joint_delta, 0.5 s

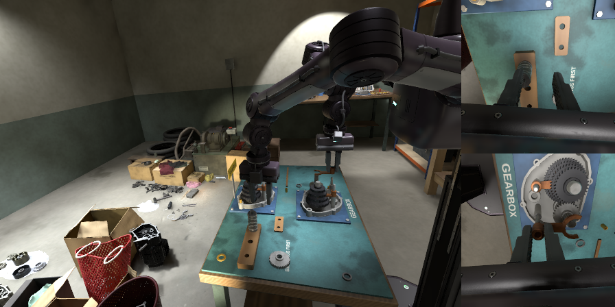R joints 108 15 -107 125 -70 7 106, 312 -15 142, 0 0 -100, 100 5 0, 16. L joints 109 28 -126 87 -64 18 51, 540 172 120, 0 -1 -100, -99 13 0, 39. Torso joints 761. Base. Camera 439 776 508, 27 -90 -35, -96 -25 -10

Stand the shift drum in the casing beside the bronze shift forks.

R501501501503500497502492 L483489487422501521415500 T499 B500500500
